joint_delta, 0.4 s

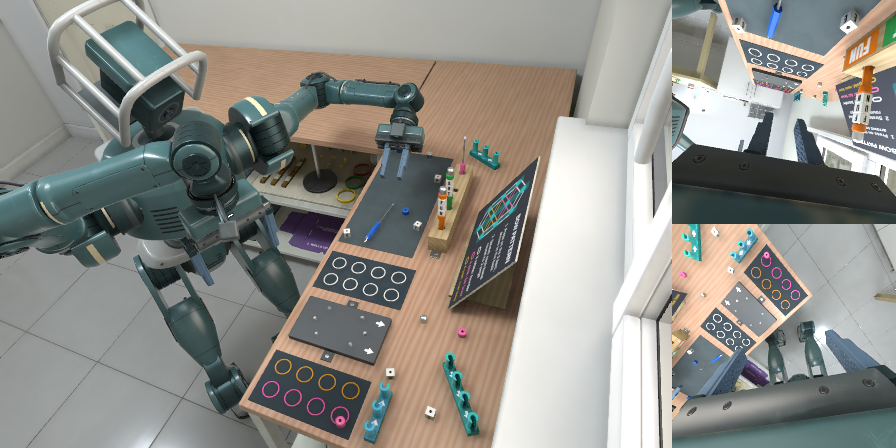R joints 133 13 -101 79 -49 98 -115, 416 -17 1100, 0 0 -100, 0 -100 0, 110. L joints 109 130 -101 114 141 -78 105, 262 424 931, 50 -74 -44, 83 56 0, 30. Torso joints 272. Base. Camera 955 -133 1638, -63 35 -69, 59 80 -13

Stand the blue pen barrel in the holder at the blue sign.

R500500500501500500500500 L419459467602298539516500 B500500500
